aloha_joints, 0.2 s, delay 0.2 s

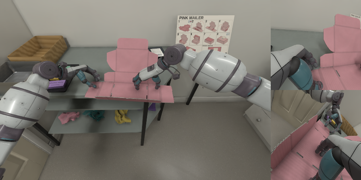R joints 94 42 -69 99 84 -61 -41, 744 -69 26, 18 -4 -98, 6 100 -3, 90, tips 21 3 153, 30 114 154, 6 113 155. L joints 56 38 -14 96 70 -67 26, 783 240 30, -8 -66 -75, -100 8 4, 48, tips 21 -24 153, 30 -92 155, 6 -94 154. Torso joints 395. Base. Head 0 46. Camera 228 0 528, 70 0 -72, 0 -100 0
[0.976, 0.664, -0.236, 1.683, 1.218, -1.166, 0.453, 0.41, 0.021, -0.024, 0.153, 0.030, -0.092, 0.155, 0.006, -0.094, 0.154, 1.638, 0.730, -1.201, 1.727, 1.474, -1.073, -0.708, 0.76, 0.021, 0.003, 0.153, 0.030, 0.114, 0.154, 0.006, 0.113, 0.155, 0.395, 0.000, 0.000, 0.000, -0.001, 0.799]

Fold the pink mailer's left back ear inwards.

[0.917, 0.682, -0.213, 1.759, 1.159, -1.143, 0.553, 0.40, 0.021, -0.024, 0.153, 0.030, -0.092, 0.155, 0.005, -0.090, 0.155, 1.646, 0.715, -1.229, 1.714, 1.444, -1.103, -0.702, 0.73, 0.022, 0.002, 0.153, 0.034, 0.107, 0.155, 0.006, 0.113, 0.155, 0.395, 0.000, 0.000, 0.000, 0.001, 0.797]
